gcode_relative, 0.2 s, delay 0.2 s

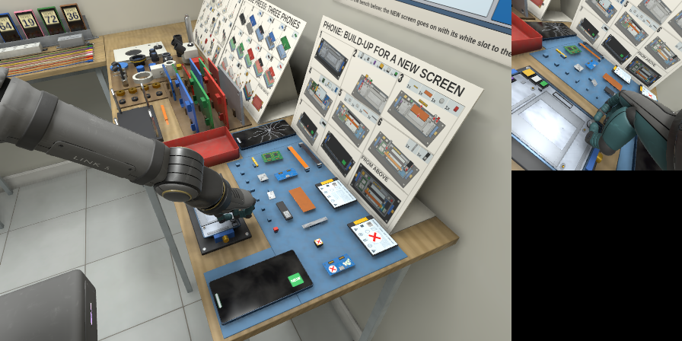R 460 178 25, -14 20 -97, 99 0 -14, 0, tips 14 30 90, 15 47 92, 6 36 58. Base. Camera 366 -216 508, 26 70 -66, 92 -39 -5

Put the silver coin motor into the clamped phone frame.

G91 G1 X0.2 Y0.2 Z-0.9 A0.0 B0.0 C0.0 S0.5
